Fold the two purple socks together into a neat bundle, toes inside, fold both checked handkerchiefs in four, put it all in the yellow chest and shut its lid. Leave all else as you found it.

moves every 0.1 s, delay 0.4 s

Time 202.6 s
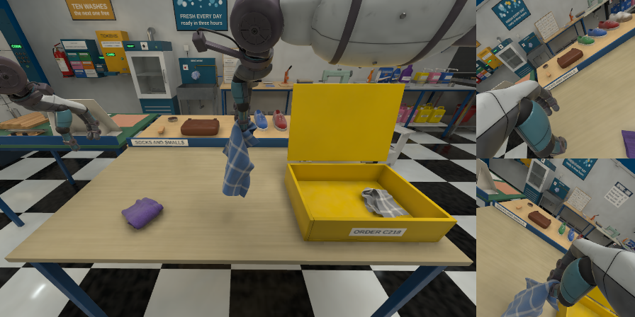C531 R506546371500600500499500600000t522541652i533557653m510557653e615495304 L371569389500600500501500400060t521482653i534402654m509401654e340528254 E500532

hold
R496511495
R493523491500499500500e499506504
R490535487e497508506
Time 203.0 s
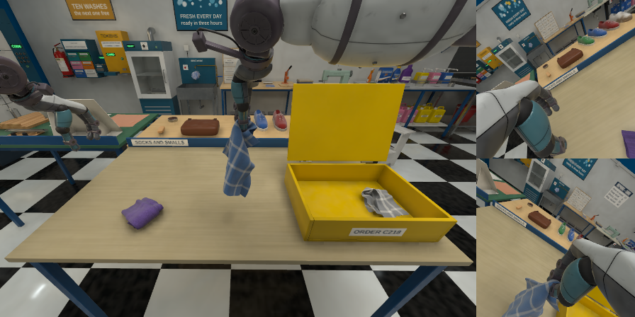C531 R506546371500600500499500600000t522541652i533557653m510557653e615495304 L371569389500600500501500400060t521482653i534402654m509401654e340528254 E500532

R489540486500499500500e496511508
R488545487500499500500e495516511
R490545492500498500500e495517511
R492545501e494519512
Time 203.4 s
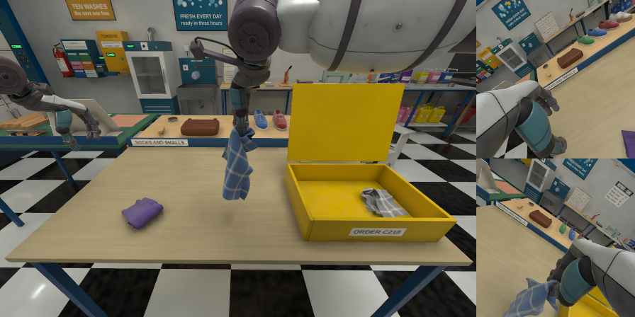C531 R505551369500600499499501600000t522541652i533557653m510557653e615496305 L371569389500600500501500400060t521482653i534402654m509401654e340528254 E500532

R494545510e494522513
R497543519500499501500e493525513
R499540525e495523511
R500538528500499500500e494523511
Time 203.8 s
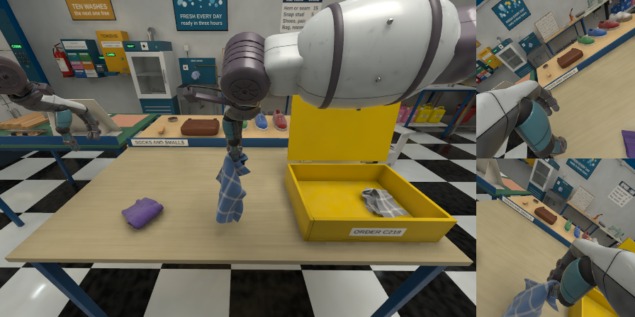C531 R500568364500600500497500600000t522541652i533557653m510557653e613502309 L371569389500600500501500400060t521482653i534402654m509401654e340528254 E500532

R500537530500499500500e492523511
R500536532501499500500e493523510
R500535533501498500500e491523510
R500533534e492522509
